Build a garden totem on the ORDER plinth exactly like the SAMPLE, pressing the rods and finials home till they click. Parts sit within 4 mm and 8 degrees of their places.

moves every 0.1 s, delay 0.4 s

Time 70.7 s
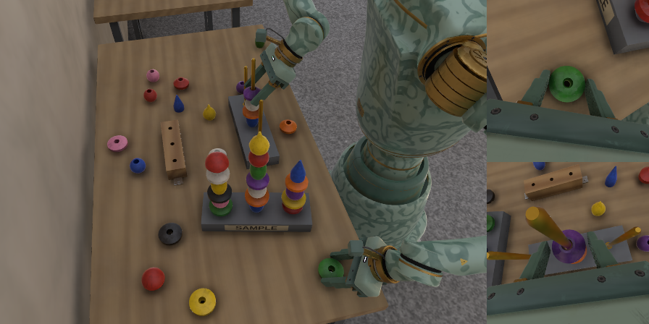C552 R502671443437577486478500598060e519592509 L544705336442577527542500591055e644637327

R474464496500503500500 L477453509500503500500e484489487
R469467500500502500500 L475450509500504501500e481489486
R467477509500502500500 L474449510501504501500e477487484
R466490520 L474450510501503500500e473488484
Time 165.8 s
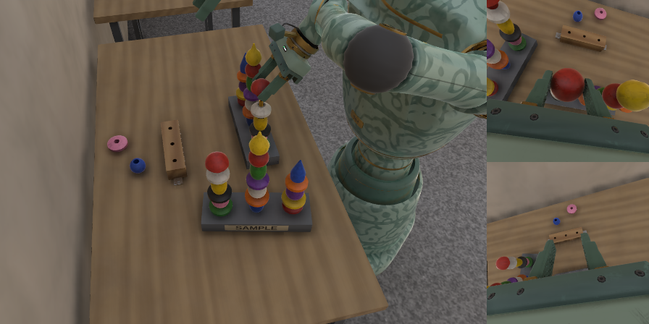C552 R474611440437576488481500598041e510569518 L506652421438577485478500597048e544586361

hold
L501499501
L501500501
L500504500
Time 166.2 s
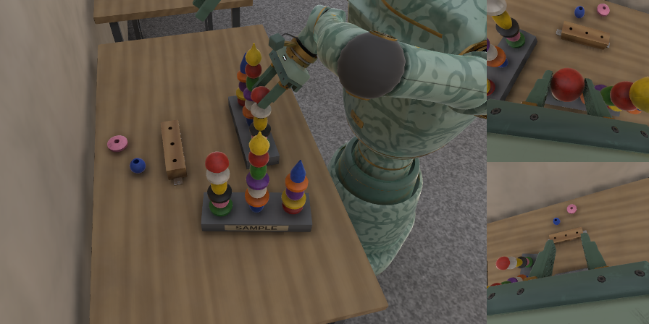C552 R474611440437576488481500598041e510569518 L506656421437577485478500597048e543587362

L499509500
L498510500
L498512500
L497512500501501499500
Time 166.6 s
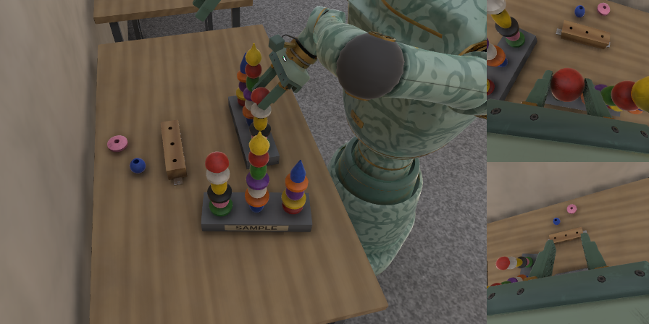C552 R474611440437576488482500598041e510569518 L506657421438577485477500597048e543588362

hold
hold
L499505500
L500500500
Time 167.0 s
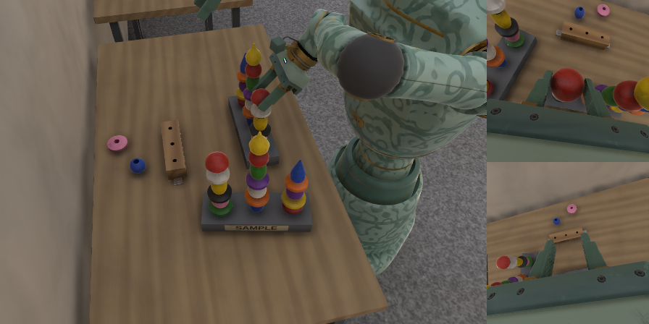C552 R475611440436576488481500598041e510569518 L506657420436575485478500597048e543589362

L500499500
hold
L500498501500500500500
hold
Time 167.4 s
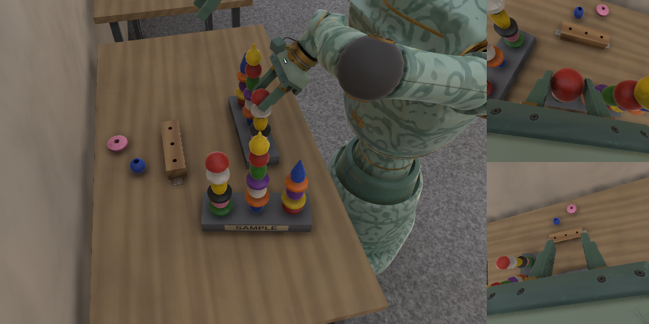C552 R474611440437576488482500598041e510569518 L506657420437576486478500598048e543588361

hold
L500499501500500500510
hold
R501500501 L501498500
R502500507 L503493501
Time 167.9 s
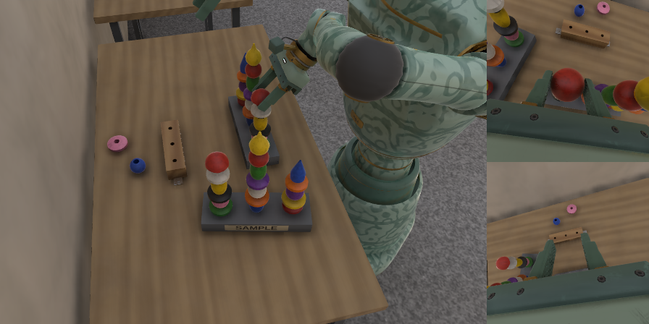C552 R474611440437576488482500598041e510569518 L506657420437577486478500598048e543588361

R503499515 L506485501
R505499526 L508477497e509486494
R506499535500500500540 L509470490500499500531e514483486
R507499542501500500540 L507467476500498500500
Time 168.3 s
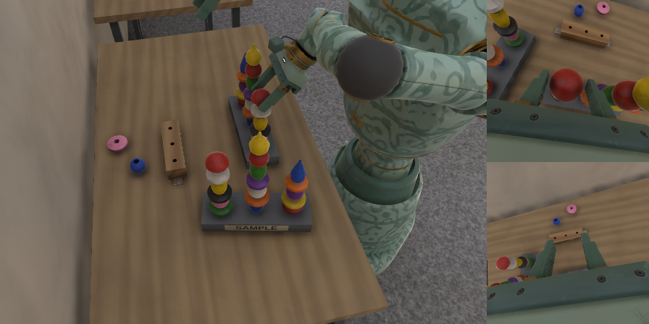C552 R474611440437576488481500598041e511569519 L506656421437577486478500598058e543587361

R508499546501500500540e511520543 L505466465499498500500
R509499548500501499517e511527543 L505466461500498500500
R508499548500501499500e512531540 L507465461
R507500544e513531536 L509465461
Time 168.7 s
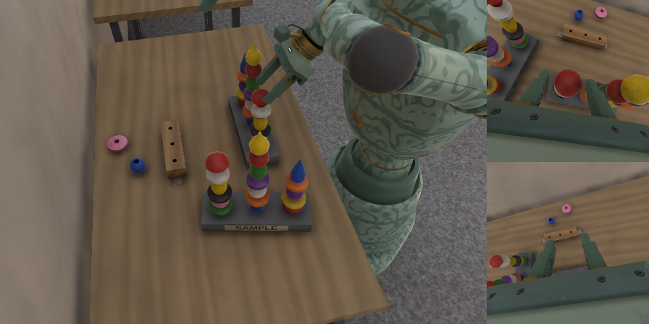C552 R476611450437576488481500598042e513572528 L509648419437577486478500598058e547582359

R506500538e514526529 L510466461499500500500
R505499529e512519520 L511468460499501500500
R504499519e507514512 L512469459499502500500
R502500509 L512471461499503500500
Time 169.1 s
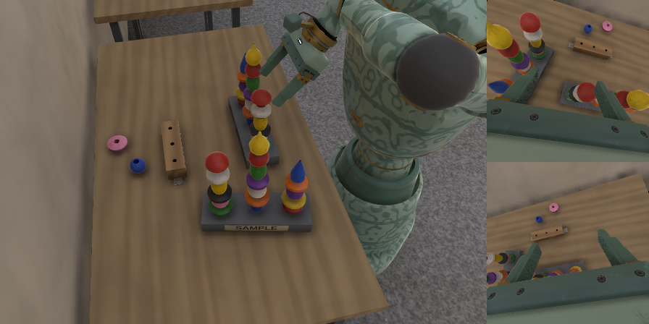C552 R479611470437577487481501598090e518582547 L512633404437577485476499597089e560577343

L512474466500503500500
L509481475
L506487483500501499500
L503493491
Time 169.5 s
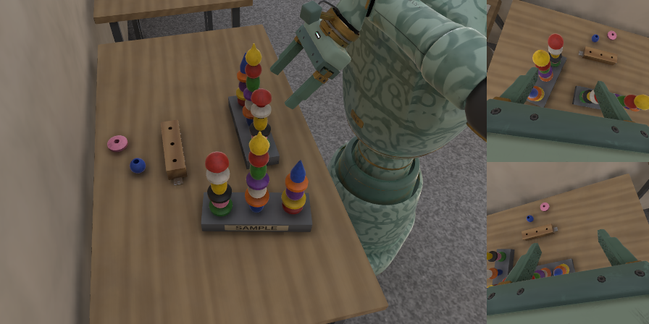C552 R481611482437577487481501598090e523591556 L516620388437576486478500598089e576578328

L501497497499500500500
hold
hold
hold
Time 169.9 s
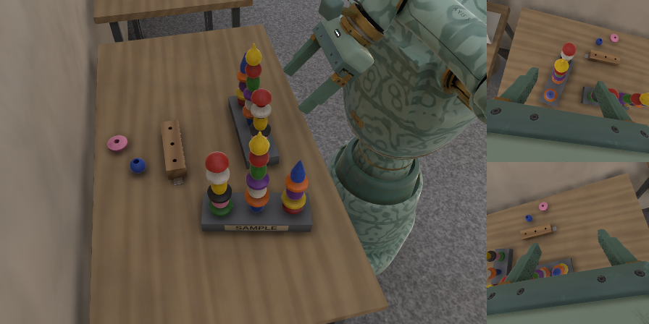C552 R481611482437577488481500598090e523592557 L520611377437577489482499598089e588581320

hold
hold
hold
hold
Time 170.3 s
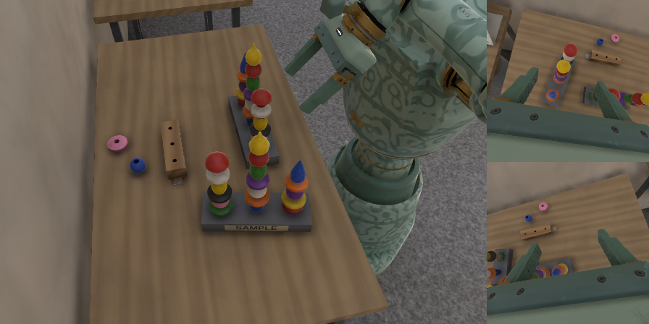C552 R481611483437577488482500598090e523592557 L521611376437577488482500598089e589581320

hold
hold
hold
hold
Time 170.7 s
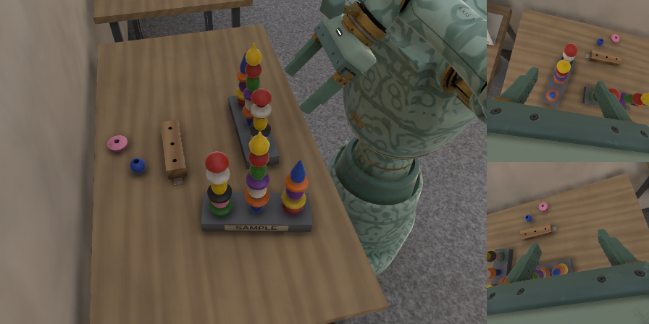C552 R481611483437577488482500598090e523592557 L521611376437577488482500598089e589581320

hold
hold
hold
hold
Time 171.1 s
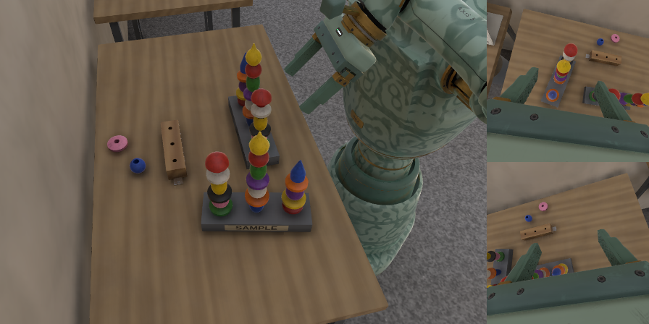C552 R481611483437577488482500598090e523592557 L521611376437577488482500598089e589581320

done
